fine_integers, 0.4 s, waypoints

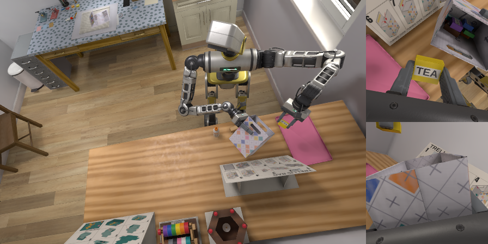R 461 123 158, 75 66 6, 46 -58 67, 80. L 445 256 221, 26 -28 -92, -64 -77 6, 42. Base. Camera 894 -71 1178, -42 -17 -89, -7 98 -16
46150,12313,15763,16008,14271,22825,8016,44451,25605,22054,27440,-9755,5153,4174,0,0,0

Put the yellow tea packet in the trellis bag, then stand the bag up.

46118,12314,15756,15971,14294,22835,7813,41717,15719,21784,25563,-12376,6703,3976,-14,1,0
